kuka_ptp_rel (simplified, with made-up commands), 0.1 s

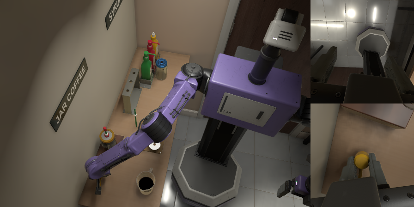R joints 97 6 -40 68 56 -55 110, 481 -529 50, -16 -13 -98, -60 80 0, 27. L joints 156 51 44 117 96 102 -163, 410 222 410, 0 0 -100, 0 -100 0, 94. Torso joints 821. Base. Camera 789 -149 1280, -54 -19 -82, -36 93 1

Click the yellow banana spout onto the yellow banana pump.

R: PTP_REL {A1 4.21, A2 -2.80, A3 -0.02, A4 5.18, A5 -0.73, A6 0.81, A7 -3.37}
R: GRIP(0.0)
L: PTP_REL {A1 -0.05, A2 -0.12, A3 0.07, A4 -0.05, A5 0.06, A6 -0.01, A7 0.05}
